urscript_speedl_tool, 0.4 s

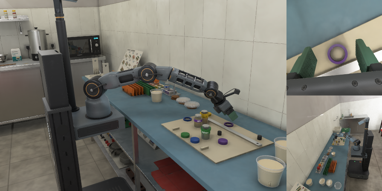R 450 518 1255, 60 80 10, 17 0 -99, 76. Base. Camera 1390, -1 30 95, 100 4 0

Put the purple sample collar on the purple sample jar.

speedl(in_tool([-0.046, 0.001, 0.062, 0.00, 0.00, 0.00]), a=5)
rq_move(76)
set_base([0.000, 0.000, 0.000])
